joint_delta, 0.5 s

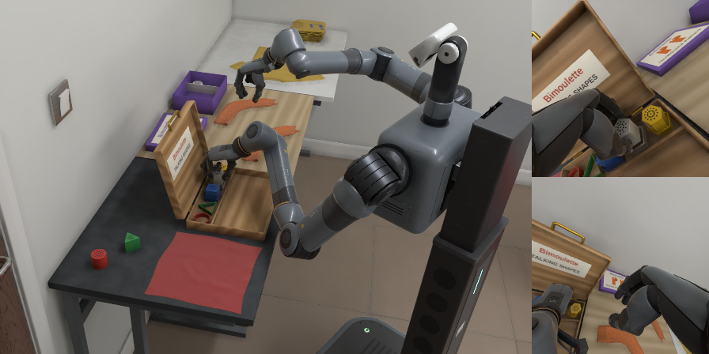R joints 84 38 -59 102 55 -89 69, 609 41 300, 5 0 -100, 99 13 5, 27, tips 17 25 124, 25 69 125, 6 68 124, -13 41 67. L joints 25 13 -29 97 -17 -89 61, 630 156 60, 14 7 -99, -87 -48 -16, 30, tips 17 -21 123, 26 -71 124, 6 -65 124, -14 -43 56. Torso joints 587. Base. Camera -396 1210 1102, 50 -64 -58, -76 -65 5

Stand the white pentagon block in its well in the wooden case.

R500500500500500500500499t500500500i500499500m500500500r500500500 L488500494486493523512485t501490498i500505499m500505499r500500500 B500500500
